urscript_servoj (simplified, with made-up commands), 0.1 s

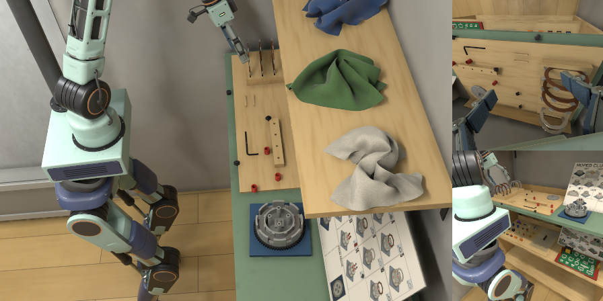R joints -52 26 -8 106 -28 49 49, 451 265 1021, 32 -26 -91, -19 92 -33, 126. Torso joints 399. Base. Camera 412 -1011 2109, -2 63 -77, 99 -8 -9
servoj([-0.9029, 0.4556, -0.1332, 1.8414, -0.4883, 0.8628, 0.8573])
rq_move(22)
set_torso([0.399])
set_base([0.000, 0.000, 0.0000])

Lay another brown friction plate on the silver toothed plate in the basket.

servoj([-0.9299, 0.4987, -0.1581, 1.8334, -0.4709, 0.6622, 1.0613])
